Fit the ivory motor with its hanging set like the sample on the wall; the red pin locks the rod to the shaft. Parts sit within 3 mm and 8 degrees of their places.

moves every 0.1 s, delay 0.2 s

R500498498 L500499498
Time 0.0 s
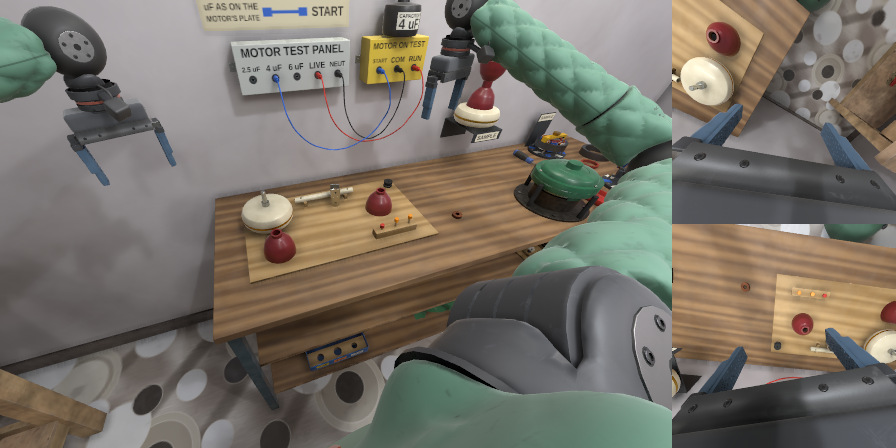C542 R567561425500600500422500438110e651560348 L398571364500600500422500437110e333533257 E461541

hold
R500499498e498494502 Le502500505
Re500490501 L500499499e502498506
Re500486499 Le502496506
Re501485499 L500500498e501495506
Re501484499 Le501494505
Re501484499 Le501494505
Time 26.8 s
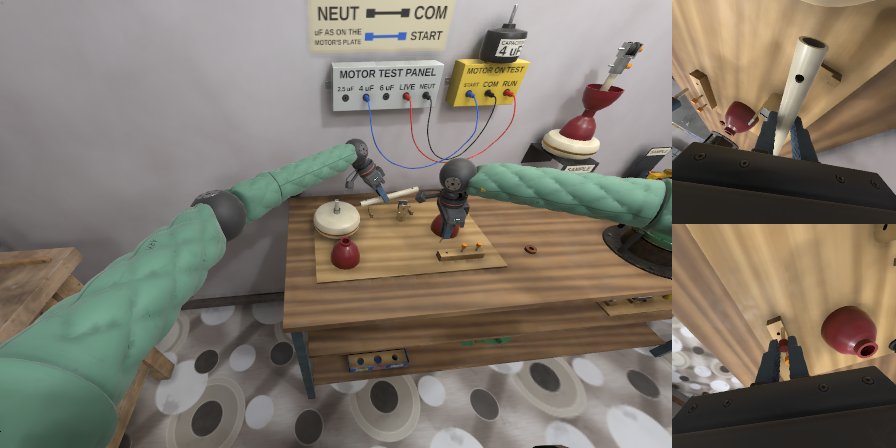C542 R582643392510599502503497600013e670566309 L544647443557581485477534591020e432592353 E494541

R471499516505495519500 L494485494485493491500
R471499516505495519500 L493486494484493491500
R471498516505495518500 L493486494485492491500
R471498516505495518500 L492486494485492491500
R471498515504495518500 L493485495485492491500e505509497
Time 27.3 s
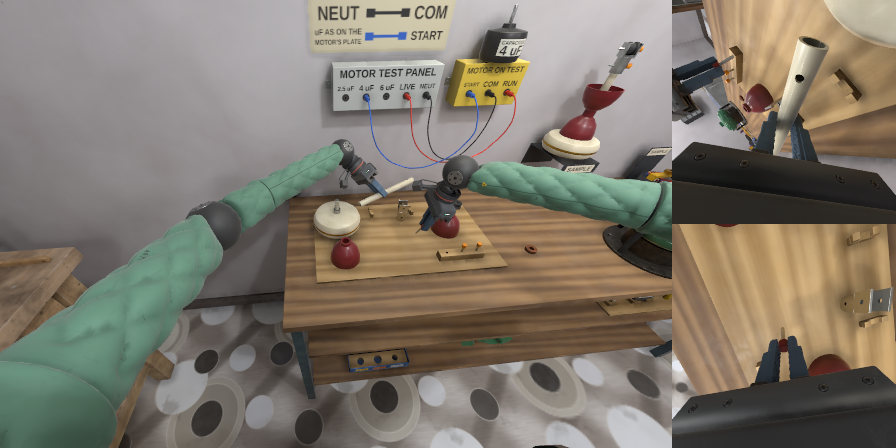C542 R567643401476597510496489599013e670568309 L542640441572564473473562574020e429598351 E494541

R471498515504494519500 L493485495485492490500e504510497
R472497515505495519500 L493486495485492490500
R472497515505495518500 L493486495485493491500
R472497515505495518500 L493485495485493492500
R472497515504495518500 L492485496486493492500
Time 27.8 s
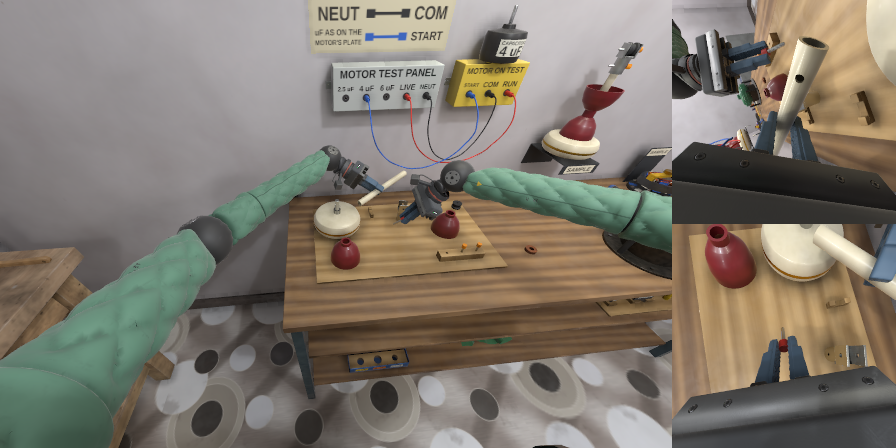C542 R552643410444582513492479597013e668575311 L538634439586542470476584549020e423606348 E494541

R472496514504495518500 L492486496486493492500
R472496514505495518500 L492485496485492493500
R472496514505495519500e479534513 L492485496485492493500e497510495
R474495514505495519500 L492486497486493493500
R474495514505495518500 L492486497486493494500
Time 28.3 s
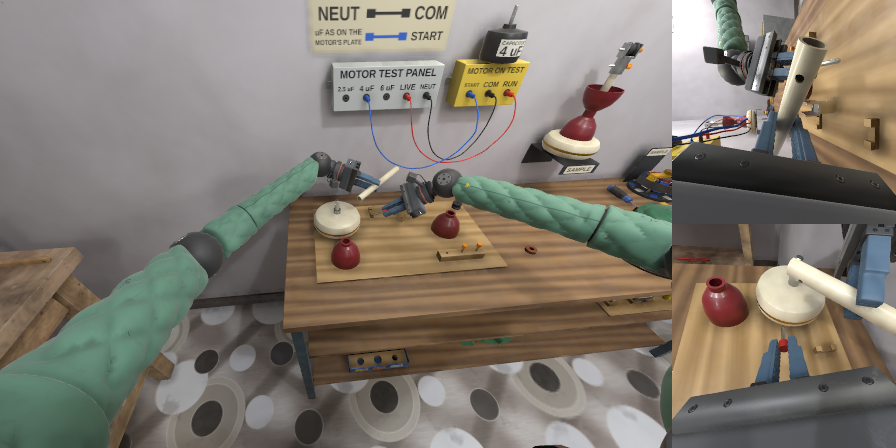C542 R537642419420558512491469595013e662588315 L535628437594523474482596521020e417614343 E494541

R474496514504495518500 L492487496486493495500
R474495513504495517500 L491486497486492495500
R476496510504496514500 L492487497486493495500
R478496505502498509500 L491487497486493495500
R481497501501499504500 L492486497487493496500e492505495
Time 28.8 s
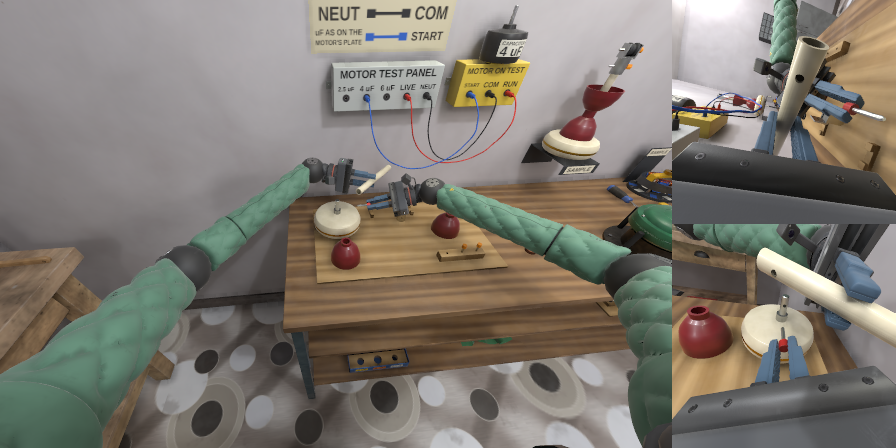C542 R524640427405529506494459591013e650607319 L531622436598508484491599493020e409621338 E494541

R487497499 L491487497487492497500
R492498498 L491487497487492497500
L491488497487493497500
L492488498487494498500
L491488498487494499500
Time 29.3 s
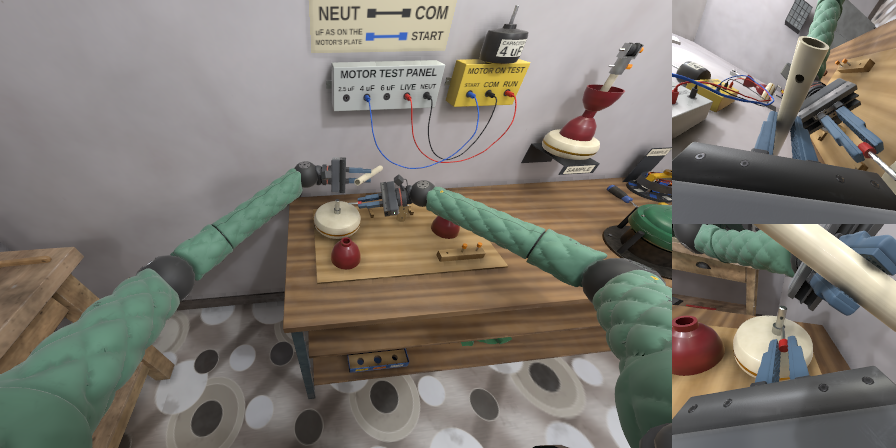C542 R517640428403523506495457590013e645613322 L527616435600499497500594467020e400624333 E494541

L491488497487493499500
L491489497487493499500
L491489497487493499500e487491500
L491488497488494500500
L491489497488494501500
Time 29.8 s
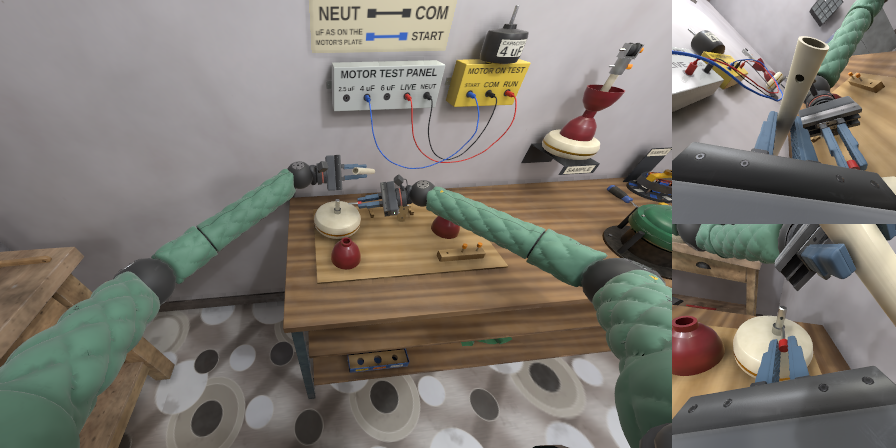C542 R518640428403523505495458590013e645613322 L523610434599498511508582443020e388622330 E494541

L491490497487494501500
L491489497487495501500
L490489496487495501500
L491489496488495502500
L491490496488495503500
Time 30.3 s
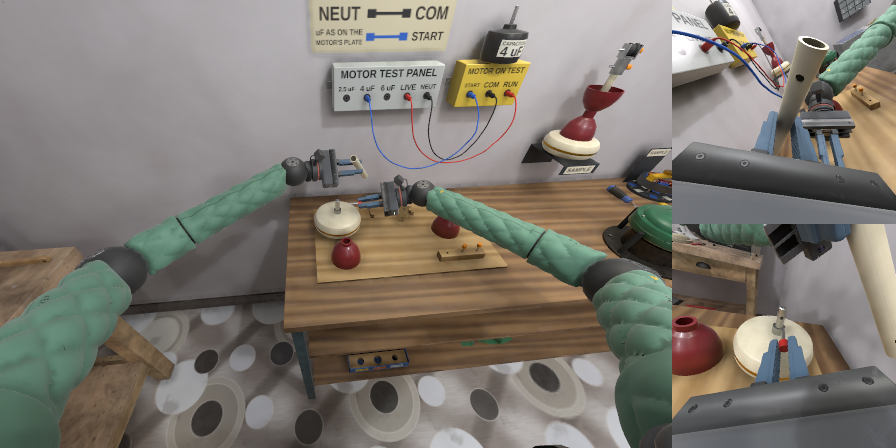C542 R518640428403523505495458590013e645613322 L518606433598505521513566426020e376610330 E494541

L491489496487496503500
L491490496487496502500
L490489497487495502500
L490490496487495503500
L491489496487495503500
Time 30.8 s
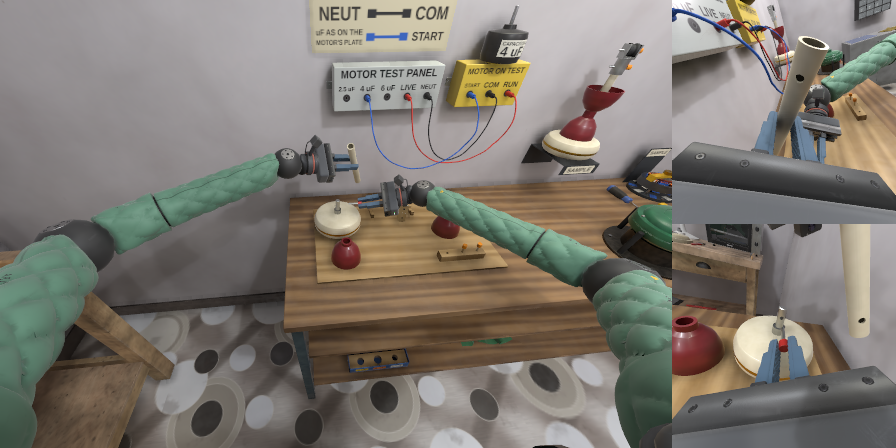C542 R518640428403523505495458590013e645613322 L514602432595515528518547413020e367591332 E494541

L491490496487496502500e497471505
L491490495487496502500e498473504
L490490496487495503500e498467504
L491489496488495503500e501465505
L491489495487496503500e503465505
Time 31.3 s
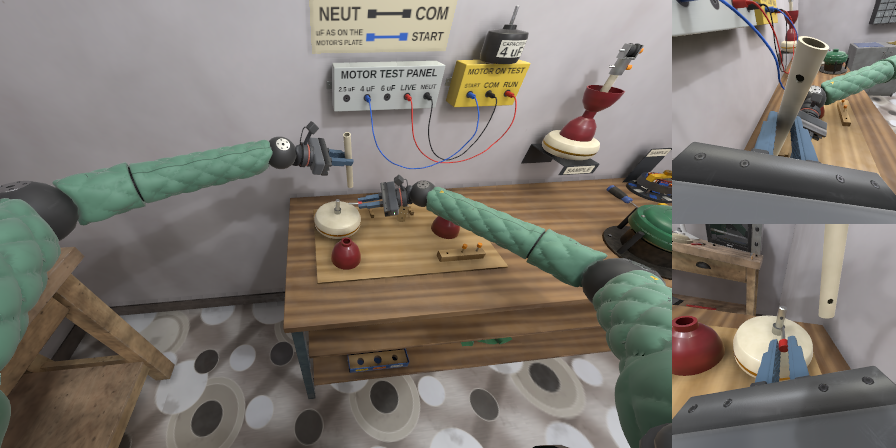C542 R518640428403523505495458590013e645613322 L509598431591527531524525406020e361570333 E494541

L491490495487496502500
L490491495488495502500
L490494495489496502500e502479501
L490499496492497502500e502493501
L492505496495498501500e501509501
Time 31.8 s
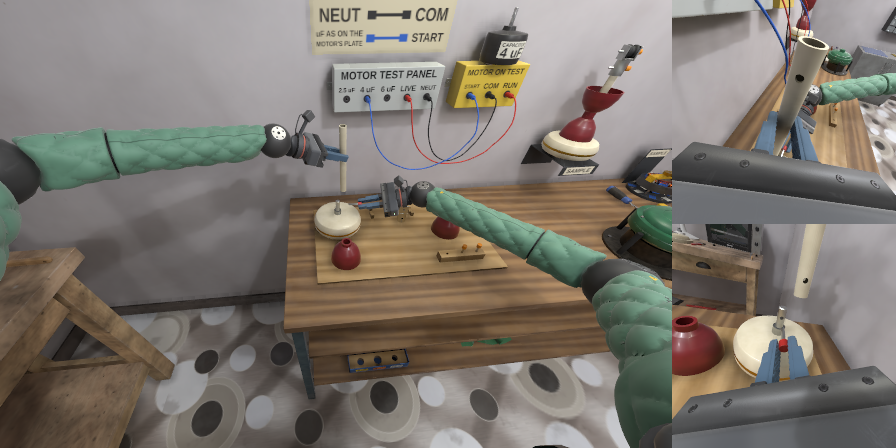C542 R518641428403523505495458590013e645613322 L505595429588537531531506405020e360553333 E494541

L493508496e500517501
L494506496e500517501
L496505497500500500500e502515502
L499501498e505514504
hold
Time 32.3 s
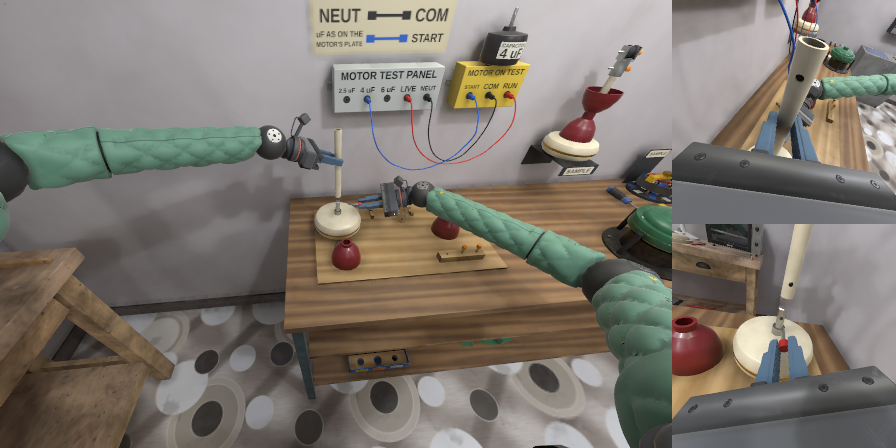C542 R518641428403523505495458590013e645613322 L502599428586540530533500406020e358551332 E494541

L500498498
hold
hold
hold
L499499499500499500500
L499502498500498500500
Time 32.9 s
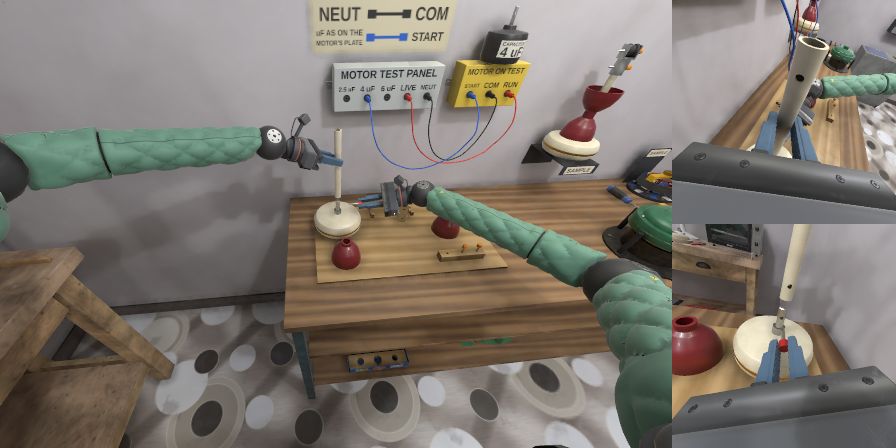C542 R518640428403523505495458590013e645613322 L502598428586540530533500406020e357551332 E494541

L499504498500497500500
L498505498500497500500
L499505498
L499507498
L499507499
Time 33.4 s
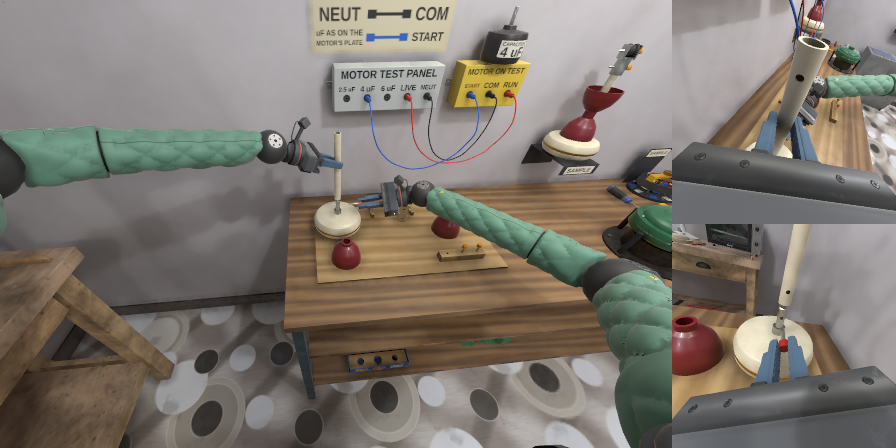C542 R518640428403523505495458590013e645613322 L502602428585541534537500407020e358549332 E494541

L499505499
L499502498
L499499498
hold
hold
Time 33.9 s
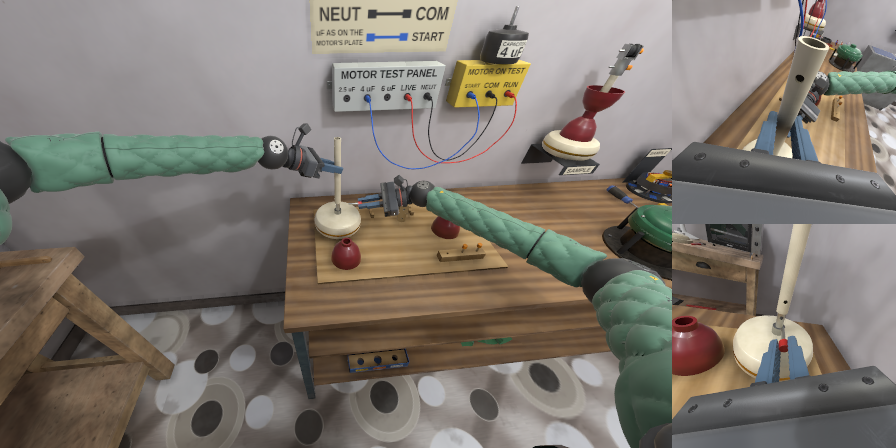C542 R518640428403523505495458590013e645613322 L502605428585541533537500407020e358552332 E494541

L499501499
L499505499
L499509498
L499511498
L499511499
L499508499
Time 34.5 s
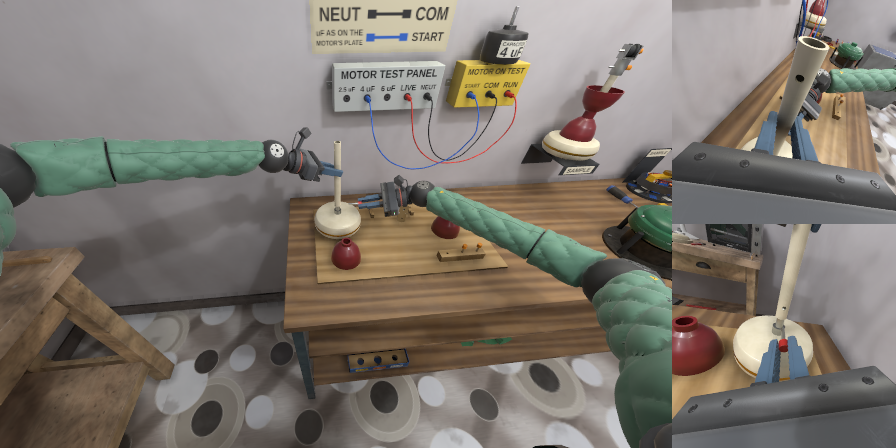C542 R518640428403523505495458590013e645613322 L502608428585541533537500407020e358554332 E494541

L500504498
L500502498501500500526
hold
hold
hold
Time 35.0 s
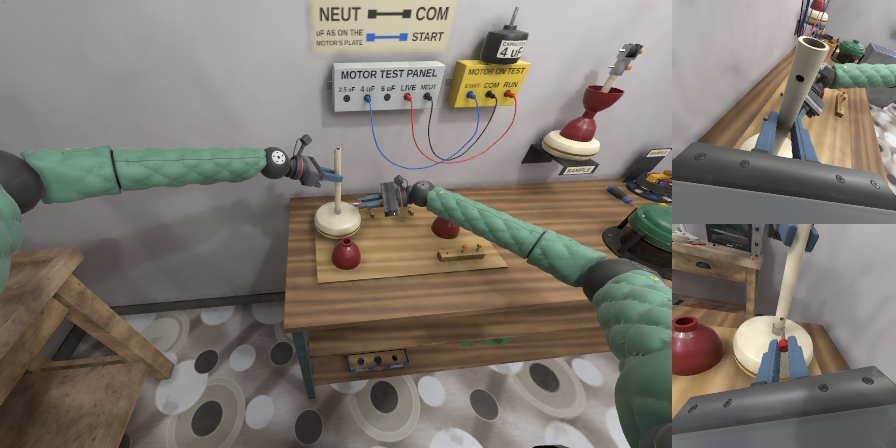C542 R518640428403523505495458590013e645613322 L502612428585540534537500407028e358558332 E494541

L499499499
hold
hold
hold
hold
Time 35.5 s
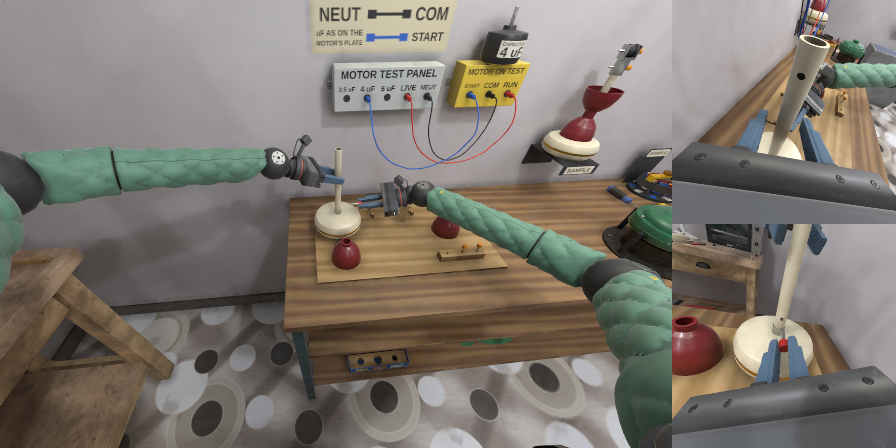C542 R518640428403523505495458590013e645613322 L502613428585540534537500407046e358558332 E494541

L498497498
L497497498
L493495496
L489493494
L483491491
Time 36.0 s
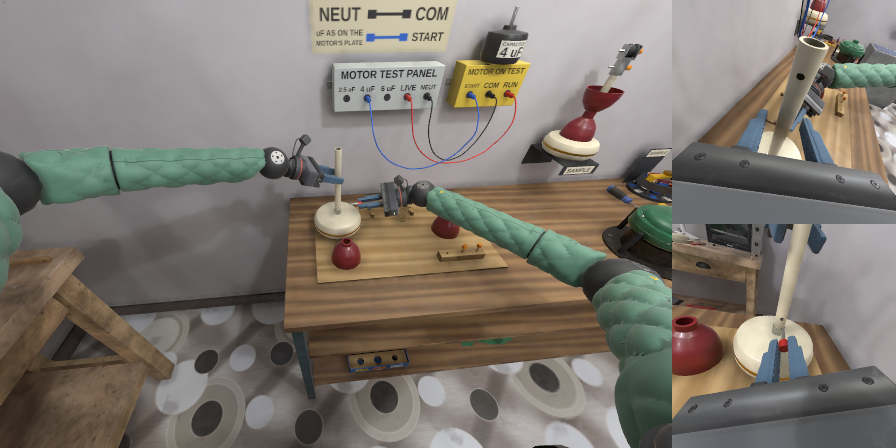C542 R518640428403523505495458590013e645613322 L500612427585540534537500407046e357558332 E494541

L481493488500501499500
L484500483500503497500
L489510478500506495516e488544487
L496519473501509494500e492559486
L500526470502511492500e497570485
